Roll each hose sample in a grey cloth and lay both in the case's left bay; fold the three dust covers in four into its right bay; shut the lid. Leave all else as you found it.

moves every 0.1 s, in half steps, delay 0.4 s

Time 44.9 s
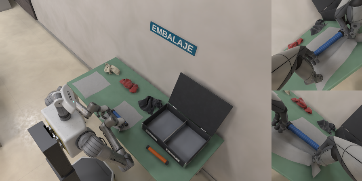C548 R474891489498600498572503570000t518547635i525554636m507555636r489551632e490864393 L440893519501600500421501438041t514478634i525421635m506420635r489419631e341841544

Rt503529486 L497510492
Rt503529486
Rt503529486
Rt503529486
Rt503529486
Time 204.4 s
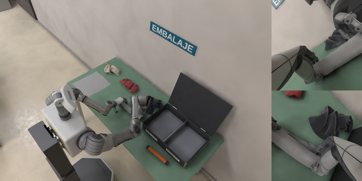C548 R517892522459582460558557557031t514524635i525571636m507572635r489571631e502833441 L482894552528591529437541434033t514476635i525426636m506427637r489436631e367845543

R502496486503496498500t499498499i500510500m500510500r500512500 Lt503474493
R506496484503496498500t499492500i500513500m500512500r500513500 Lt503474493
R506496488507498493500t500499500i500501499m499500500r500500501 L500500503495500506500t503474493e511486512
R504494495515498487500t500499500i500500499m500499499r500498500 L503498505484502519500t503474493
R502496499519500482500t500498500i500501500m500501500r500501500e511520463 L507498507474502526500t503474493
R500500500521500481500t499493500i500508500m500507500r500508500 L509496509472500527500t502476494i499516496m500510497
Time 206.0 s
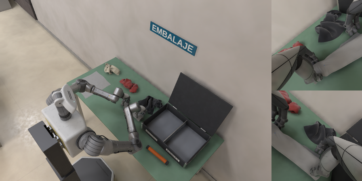C548 R520892522497600497569505572059t512513634i525588635m506588635r489590631e504848417 L485893556482597482432475431032t514476635i525427636m506427636r489436631e387825554

R499504498516500484500 L506498505479500519500t503474493
R499502498507500493500 Lt503474493
L499496498498500501500t503474493
Lt503474493
Lt503474493
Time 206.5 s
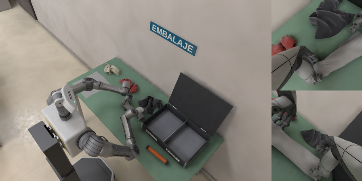C548 R521893523515598515567479571060t512513634i525588635m506588635r489590631e499855409 L487893557460582459443443441032t514476635i525427636m506428636r489436631e404819551

Rt500501500 Lt503474493
Rt500497500i500504500m500504500r500503500 Lt502477494i499514496m500508497r500498500
R498498497t499494500i500506500m500506500r500506500 L497496500503500498500t501488497i500504498m500500498r500491501
R495498493t499493499 L496492498504500495500t499501499i500494499m500492499r500485500
R495498493t499496500r500503500 L496492498504500495500t499507499i500490499m500489499r500482500
R494494495500502500500i500502500m500502500r500501500e507494503 L500488500504500495500t500500501i500499500m500499500r500495499
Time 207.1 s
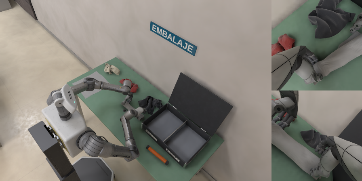C548 R521893523515597516567478570061t512512634i525589635m506589635r489590631e499855408 L487893557460582459443443441032t514476635i524427636m506428636r489436631e405819550

R494484495498502504500t500499500i500503500m500503500r500502500e510490507 L505480504505500494500t500502500i500499500m501500500r500497500
R497474495495502506500i500502500 L507474507507500493500t500502500i500498500m500498500r500497500
R497472495493504507500 L507474507509500491500t499508500i500492500m500492500r500492500
R493470497493504505500t500499500i500501500m500501500r500502500 L501466512510500490500t500502500i500499500m500499500r500499500
R490468500493502505500t500499500 L489452515514500488500t500503500i500498500m500498500r500498500
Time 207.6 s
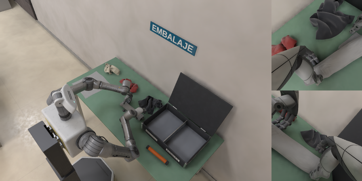C548 R519892522514598515568479570073t511506634i525595635m507595635r489596631e500855408 L487890558464585463441448439039t514477634i525421635m506421635r489421631e402818552

R487466502495502506500 L479444515514500485500t499504500i500496500m500497500r500496500
R488466504496502505500 L477442516516500484500t499506500i500494500m500494500r500494500e452478526
R484472509495502503500 L469446519515500487500t499504500
R478486518 L455456520510500490500
R475494523498502501500 L442464522509498491500
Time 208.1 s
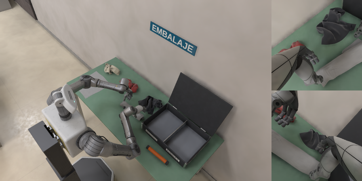C548 R517884522509599509571487569076t511505634i525597635m507597635r489598631e501852412 L487880562474592473436462434051t513483634i525416635m506416635r489415631e394815557

R471496525498502501500 L437466522507498493500
R471496525498500501500 L438464519507498493500
R473498524498500501500e490490534 L441464520507498493500
R475498523500500503500 L439464521508498494500
R473498524500500503500 L441464520508498494500
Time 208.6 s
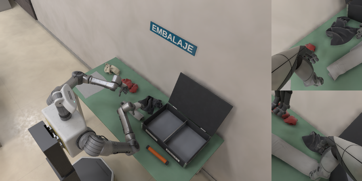C548 R511881527507600506573491568076t511505634i525597635m507597635r489598631e499851419 L475868569484597483433477429059t512487634i525412635m507411635r489411631e375810563

R473496524498502501500 L439464518507498493500
R473496524498502501500 L439464521509500491500
R481496518 L454472515507500495500
R492498506 L479486505
hold
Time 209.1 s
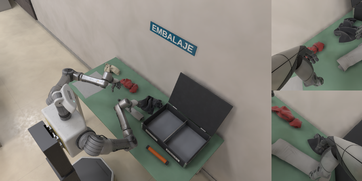C548 R504881534505600505573493568076t511505634i525597635m507597635r489598631e495849428 L458859575492599491433488427059t512487634i525412635m507411635r489411631e355805565

hold
hold
hold
hold
R498496497 L498498497
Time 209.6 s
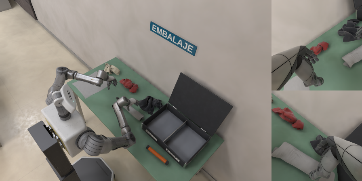C548 R502880537504600504573494568076t511505634i525597635m507597635r489598631e493849431 L453855578494600494433491426059t512487634i525412635m507411635r489411631e348802565

hold
hold
R500498497498500501500
hold
R499500498t500501500i500499500r500499500
R499514498500498503500
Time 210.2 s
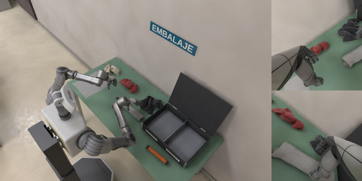C548 R501880537505600504573494568076t511505634i525597635m507597635r489598631e493849431 L452855578494600493433491426059t512487634i525412635m507411635r489411631e348802565

R502530499498496504500
R502536499498496504500
R502536499498496504500t500501500i500499500m500499500r500499500
R500530497e501500502
R500522497498500501500r500499500 Le501496502
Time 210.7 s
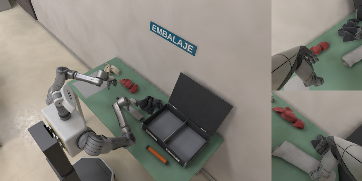C548 R501884537503600502573497569075t511505634i525596635m507597635r489598631e493849431 L452855578494600493433491426059t512487634i525412635m507411635r489411631e348802565

R500518497m500499500
R499518498
R499520498
R500516497498500501500
R502510496
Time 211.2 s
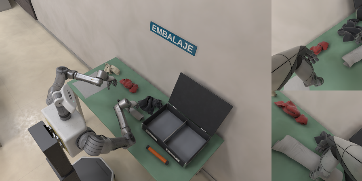C548 R501892537500600500571499570074t511506634i525596635m507596635r489597631e492850431 L452855578494600493433491426059t512487634i525412635m507411635r489411631e348801565

hold
hold
hold
hold
hold
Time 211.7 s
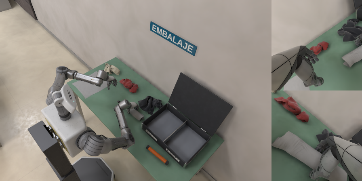C548 R501896537500600499572500570074t511506634i525596635m507596635r489597631e491851431 L452855578494600493433491426059t512487634i525412635m507411635r489411631e348801565

R502498499
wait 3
Rt501504500i500496500m500496500r500497500
Rt501508500i500493500m500493500r500493500
Rt502511500i500490500m500490500r500490500
Rt502511500i500489500m500489500r500489500
Rt502511500i500489500m500489500r500489500
Rt502510500i500489500m500489500r500489500
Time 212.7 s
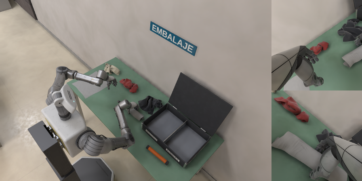C548 R502896537500600499572500570070t512508634i525594635m507594635r489595631e491850431 L452855578494600493433491426059t512487634i525412635m507411635r489411631e348801565

Rt501509500i500489500m500489500r500489500
Rt501508501i500488500m500489500r500489500
Rt501508501i500494500m500490500
Ri500494500m500494500r500494500
Rt501504499m500498499r500494499
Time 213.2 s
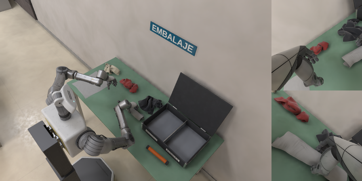C548 R502896537500600499572500570038t514523634i525577636m506578635r489578631e491850431 L452855578494600493433491426059t512487634i525412635m507411635r489411631e348801565

Rt502514497i499490498m500494498r500491499
Rt503524494i498485496m500491497r500491499
Rt503530491i498483494m500490497r500494498
Rt503530492r500493498
Rt503530492i498484495
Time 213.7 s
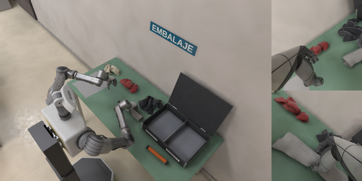C548 R502896537500600499572500570030t514524635i526571636m507570636r489570632e491850431 L452855578494600493433491426059t512487634i525412635m507411635r489411631e348801565

Rt503529491r500494498
Rt503530491r500493498
Rt503525492
Rt502524493
Rt502524493
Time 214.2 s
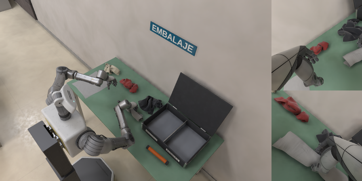C548 R502896537500600499572500570026t514526635i526567636m507568636r488568633e491850431 L452855578494600493433491426059t512487634i525412635m507411635r489411631e348801565

Rt502525492
Rt503525492
Rt502525492
Rt502525492
Rt502525492
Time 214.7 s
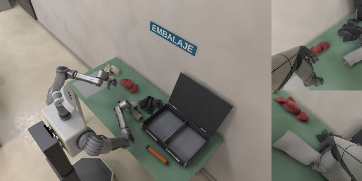C548 R502896537500600499572500570020t515530634i525565635m507566635r488566632e491850431 L452855578494600493433491426059t512487634i525412635m507411635r489411631e348801565

Rt502525492
Rt502525492
Rt502525492
R500492497t502525492
R500484497t502525492
R500478497t502525492
R500476497t502524493
R502468496t502524493
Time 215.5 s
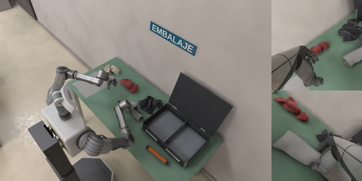C548 R502896537500600499572500570020t515530634i525566635m507566635r488566632e491850431 L452855578494600493433491426059t512487634i525412635m507411635r489411631e348801565

R504454495t502525493
R505444494t502524493
R505440494t502524493e520482508
R510440490t502524493e525480504
R523440484t502523493e526480499 L500498497502500499500
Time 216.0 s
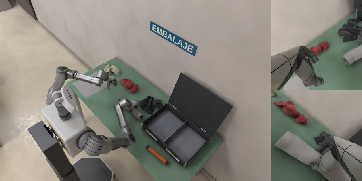C548 R502888537500600500572500570020t515530634i525566635m507566635r488566632e493849431 L452855578494600493433491426059t512487634i525412635m507411635r489411631e348801565

R529438479501498502500t502523493e528480495
R531438478t502523493e528478495 L499498496
R531440478t502523493e527478496
R531438478t502523493e528476498
R531438478t502523493
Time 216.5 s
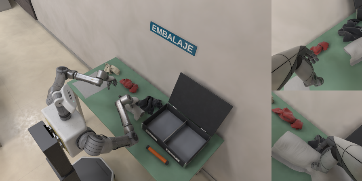C548 R507872534500600500571500570020t515530634i525565635m507566635r488566632e499844430 L452855578494600494433492426059t512487634i525412635m507411635r489411631e348801565

R532438480t502523493
R536442475t502523493
R546448468500498500500t502523493
R553452465t502523493
R557452462t502523493
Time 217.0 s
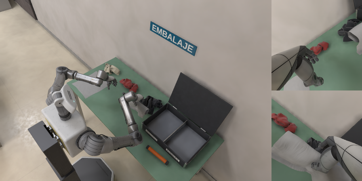C548 R516855529499600500571500571020t515530634i525565635m507566635r488566632e507839429 L452855578494600494433492426059t512487634i525412635m507411635r489411631e348801565

R554454462t502523493
R554454462499498498500t502523493e534470476
R555452464t502523493e534468476
R555450464t502523493e530470476
R541464471t502523493
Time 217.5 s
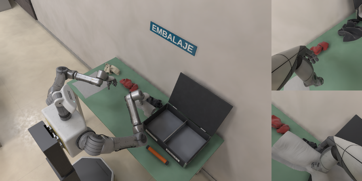C548 R530842520499600501570500571020t515530634i525565635m507566635r488566632e515833423 L452855578494600494433492426059t512487634i525412635m507411635r489411631e348801565

R518482485t502523493
Rt502523493
Rt502523493
Rt502523493
Rt502523493
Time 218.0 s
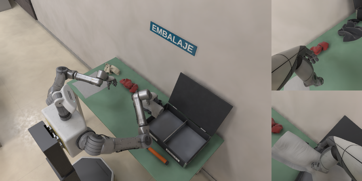C548 R542833513500600500570500572020t515530634i525565635m507566635r488566632e522827418 L452855578494600494433492426059t512487634i525412635m507411635r489411631e348801565

Rt502523493
Rt502523493
R500496497t502523493
R499486496506498505500t502523493
R501474494514496512500t502523493
R503470493515496514500t502523493
R503468493514498517500t502523493
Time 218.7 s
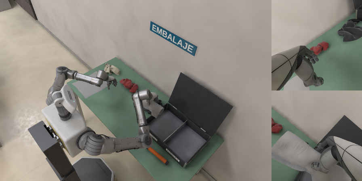C548 R542833513500600500570500572020t515530634i525565635m507566635r488566632e522827418 L452855578494600494433492426059t512487634i525412635m507411635r489411631e348801565

R503468493514498517500t502523493
R501468494515498514500t502523493
R501478494510498510500t502523493
R500490497t502523493
Rt502523493i498488496
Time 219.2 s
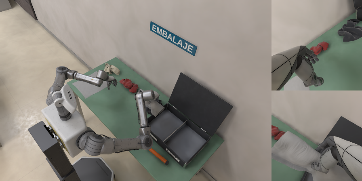C548 R542825513486598513567500574020t515530634i525565635m507566635r488566632e522827416 L452855578494600494433492426059t512487634i525412635m507411635r489411631e348801565

Rt502523493
Rt502523493
Rt502523493
Rt502523493
Rt502523493
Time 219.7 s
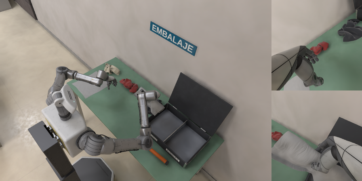C548 R542823513481597516567500574020t515530634i525566635m507566635r488566632e522827415 L452855578494600494433492426059t512487634i525412635m507411635r489411631e348801565

R484518516498502497500t502523493
R461548542494504492500t502523493
R447564560491504491500t502523493
R443564562491504491500t502523493
R445564561492504489500t502523493
R446566558492504489500t502523493
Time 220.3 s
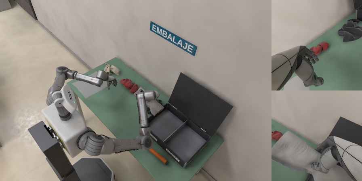C548 R538828517484598515568500573020t515530634i525566635m507566635r488566632e520829419 L452855577494600494433492426059t512487634i525412635m507411635r489411631e348801565

R446566558493504490500t502523493
R447564557493506490500t502523493
R456564548494504492500t502523493e462504544
R468564535497502495500t502523493e478500525
R478566525498502497500t502523493e492496516
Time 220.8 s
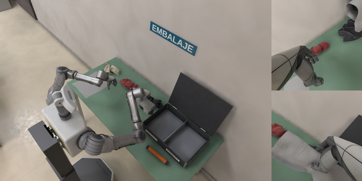C548 R523847535494600506571500571020t515530634i525566635m507566635r488566632e509833432 L452855578494600494433492426059t512487634i525412635m507411635r489411631e348801565

R481566521498502497500t502523493e487500516
R479564522t502523493e476506522
R477564523499502498500t502523493
R478552511t502523493
R483536493t502523493
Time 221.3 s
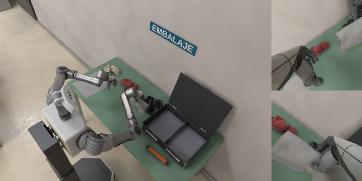C548 R515866545499600501573500569020t515530634i525566635m507566635r488566632e503834440 L452855578494600494433492426059t512487634i525412635m507411635r489411631e348801565

R485526482500500500500t502523493
R485522479t502523493
R479522478t502523493
R474518474t502523493
R472516471t502523493
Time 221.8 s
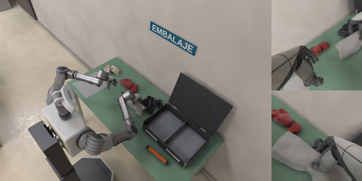C548 R509879547500600500573500568020t515530634i525566635m507566635r488566632e497839441 L452855578494600494433492426059t512487634i525412635m507411635r489411631e348801565

R472516471t502523493
R472518471t502523493e496518481
R472518474t502523493e497514482
R473520472t502523493
R474520474t502523493
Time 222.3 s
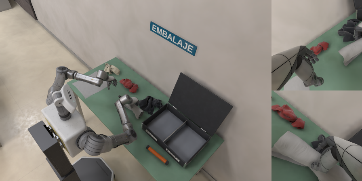C548 R503885541500600500573500568020t515530634i525566635m507566635r488566632e495845435 L452855578494600494433492426059t512487634i525412635m507411635r489411631e348801565

R478518476t502523493
R483514483t502523493
R487514485t502523493
R488512486t502523493
R487512485t502523493
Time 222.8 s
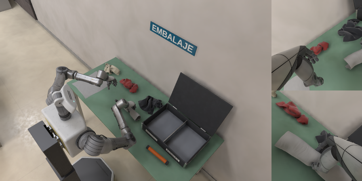C548 R496891534500600500573500568020t515530634i525566635m507566635r488566632e493850429 L452855578494600494433492426059t512487634i525412635m507411635r489411631e348801565

R487514485t502523493
R492508489t502523493
Rt502523493
Rt502523493
R499498498t502523493
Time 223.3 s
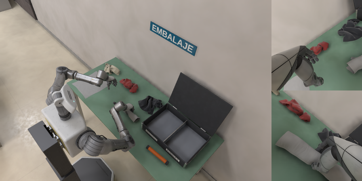C548 R492895531500600500573500568020t515530634i525566635m507566635r488566632e491853426 L452855578494600494433492426059t512487634i525412635m507411635r489411631e348801565

Rt502523493
Rt502523493
Rt502523493
R500498497t502523493 Lt500501500m500499500
Rt501515496i499495498m499500499r500501499 L501502494t499504500i500496500m500496500r500496500
Rt499498499i500510500m500513500r500512500 L503506490t499506500i500494500m500494500r500494500
Rt497484500i500522501m500518501r500517500 L505508489
Rt497480500i500523500m500519501r500522500 L505508489
